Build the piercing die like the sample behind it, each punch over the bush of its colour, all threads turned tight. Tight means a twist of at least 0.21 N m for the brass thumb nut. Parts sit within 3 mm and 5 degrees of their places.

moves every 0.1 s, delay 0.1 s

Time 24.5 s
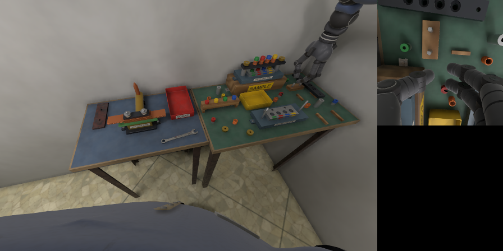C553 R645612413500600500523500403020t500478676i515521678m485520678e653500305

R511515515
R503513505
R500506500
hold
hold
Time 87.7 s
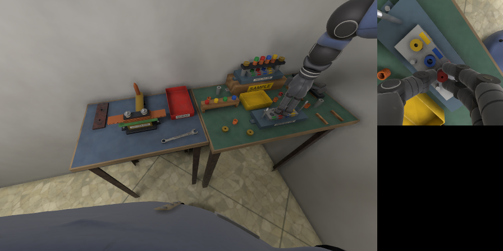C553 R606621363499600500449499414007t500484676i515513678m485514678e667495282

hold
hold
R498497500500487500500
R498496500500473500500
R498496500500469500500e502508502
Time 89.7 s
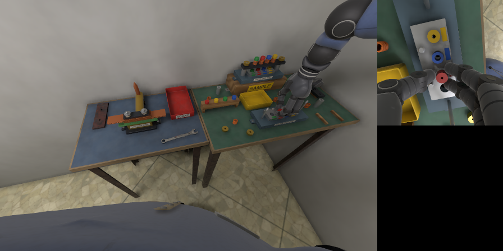C553 R605621363499600499495499400016t500480677i515518678m485519678e667497283

Rm500503500
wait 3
R499498500
R499494500
R498490499
R498486497501500499500
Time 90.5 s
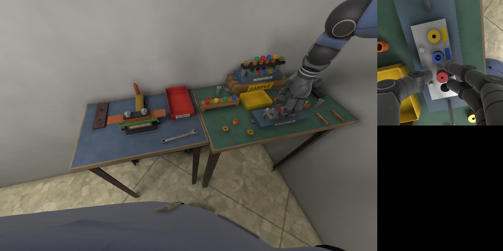C553 R605620363499600499495499400024t500476677i515522678m485523678e667496283

R499485494
R498489485
R497494477
R498499484
R498503495
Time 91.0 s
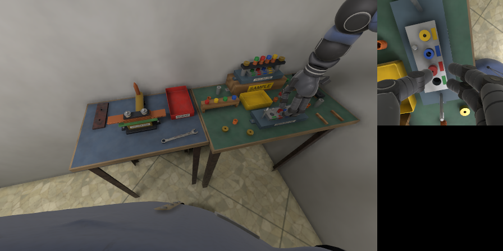C553 R605615357500600500495500400024t500476677i515522678m485523678e670495277

R498509500e501504503
R499512501e500504504
R499517501t500498501
R500521501t500496502
R500519500499500500500t500491504
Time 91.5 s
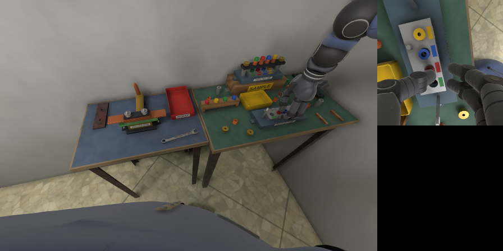C553 R605618358500600501495501400017t500483673i515523678m485523678e670496278

R500514498t500488506
R500502496t500486507
R500491495t500485507
R500483496t500485506
R499479497t500495502
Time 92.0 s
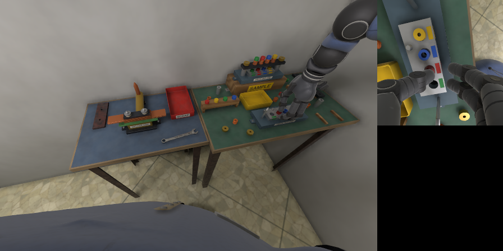C553 R605618357500600501495501400025t500475677i515523678m485523678e670496277

R498484498t500504498
Rt500507497
hold
hold
hold
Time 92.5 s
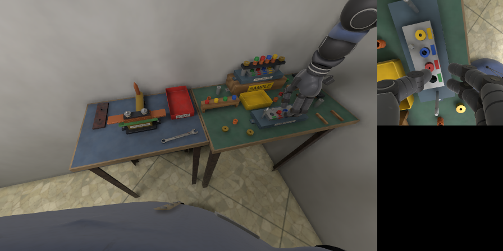C553 R605613356500600500495500400025t500475677i515523678m485523678e670494276

hold
R499507499e501503502
R499515500
R499514500
R499508500
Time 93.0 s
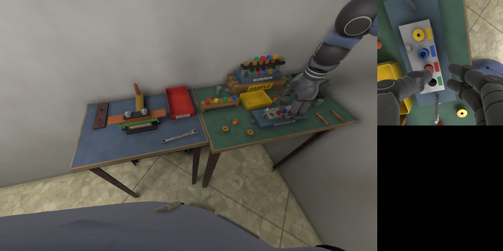C553 R605618356500600500495500400025t500476677i515523678m485523678e670495277

R499503500
R499503500
R499510501
R499517502t500499501
R499518500
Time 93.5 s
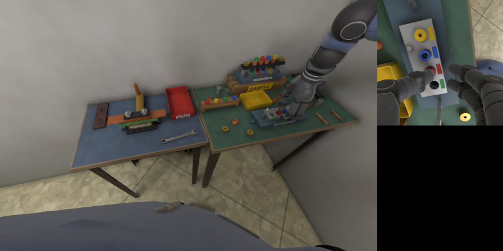C553 R605620358501600502495502400021t500479674i515523678m485523678e670497279

R499513497498499500500t500495504
R499503495
R499491494t500493505e498494498
R499483494t500493504e497490495
R498478495t500498501
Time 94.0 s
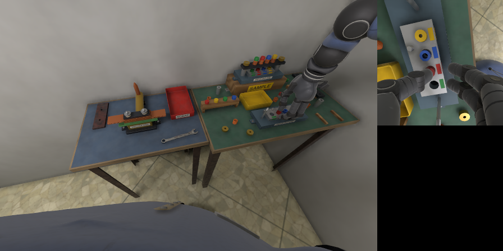C553 R605618357501600502496502400026t500475678i515523678m485523678e670496277

R498484497t500501499
R498493499t500503498
hold
hold
R501496504t500498500i500502500m500502500
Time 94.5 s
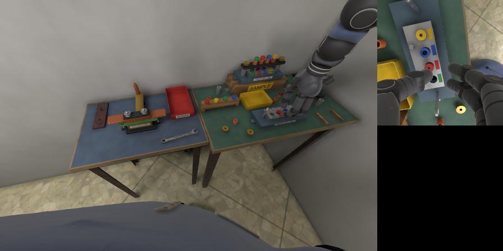C553 R605613356501600501496501400024t500476677i515523678m485523678e669493276

R504493509500501500500
R510491519i500502500m500502500
R515491529500501500500t500499500e494498510
R519492537500502500500e491497515
R521492541500502499500
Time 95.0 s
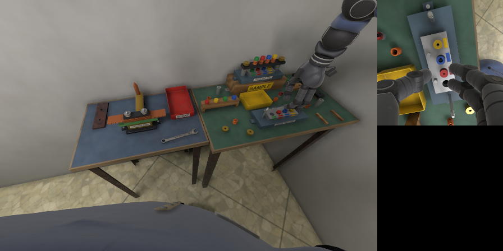C553 R611609367500600500494500400029t500474677i515525678m485525678e668492278

R521492541501502499500
R522492542501503499500
R522493541501503499500e486501523
R521495542501503499500e484501524
R521496542501503499500e483504526
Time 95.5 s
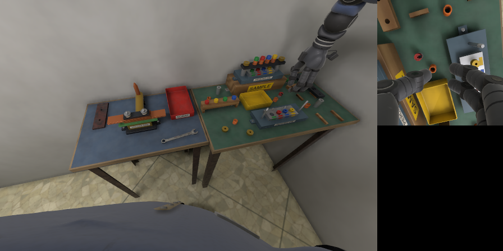C553 R623606390500600499489499401029t500474677i515525678m485525678e660492290

R522498542501503499500e482507528
R522499543501503499500e481509530
R522501542502503499500e480511531
R522504541502503499500
R522507541501503499500
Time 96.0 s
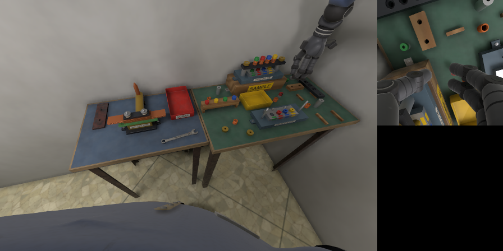C554 R636607414500600500483499401029t500474677i515525678m485525678e650494305

R520512540501503499500
R518518538
R515524529501501498500
R510527519501502498500
R505523509
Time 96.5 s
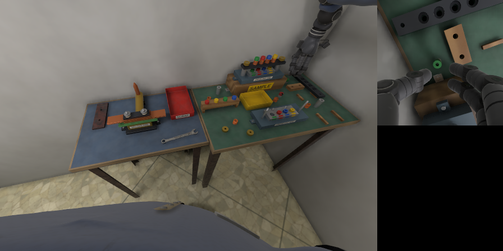C554 R646617433500600499479499402029t500474677i515525678m485525678e636506324

R501515502
R499506499
R498501498501500500500
hold
hold
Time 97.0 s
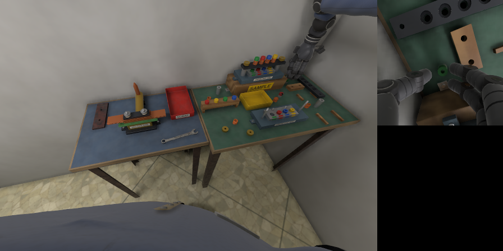C554 R647623435500600500478500402029t500474677i515525678m485525678e636511326

R498507499t500505500i500495500m500496500
R498514498i500494500m500495500
R499514498t500505500i500494500m500495500
R499508499t500505500i500494500m500495500
Rt500505500i500494500m500495500
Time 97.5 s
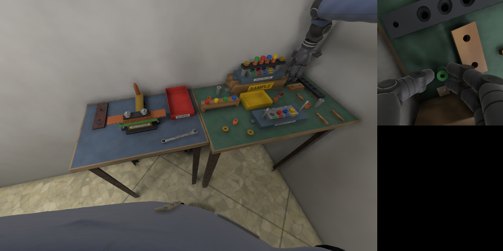C554 R647629435500600500478500402018t500479677i515519678m485520678e637514326

Rt500505500i500494500m500495500
Rt500505500i500494500m500495500
Rt500500499i500499499m500495500
Rt500502499i500497499m500499500
R499499499t500506498i500495498m500498499
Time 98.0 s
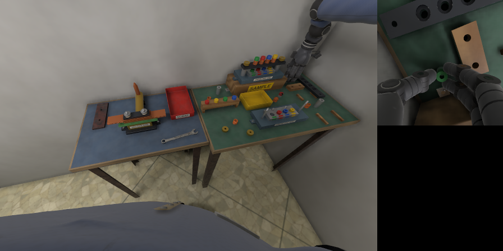C554 R647630435500600500478500402010t500482677i515515679m485514679e637515326

Rt500509497i500493498m500497498
Rt500507497i500494498
Rt500506498
R499497499
R499491499t500506498e498508504
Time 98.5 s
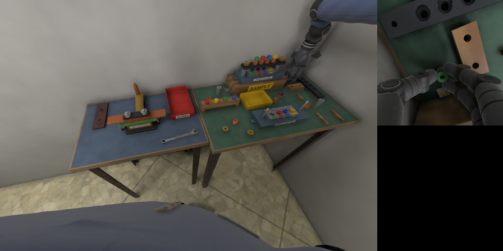C554 R647630435500600500478500402008t500484677i515514679m485515678e637515326

R498483498500499500500e499504502
R496472494500498500500m500496499
R492462490500497500500t500507497i500493497m500495498
R486460480500496500500t500508497
R480464471499495500500m500494498e510470478
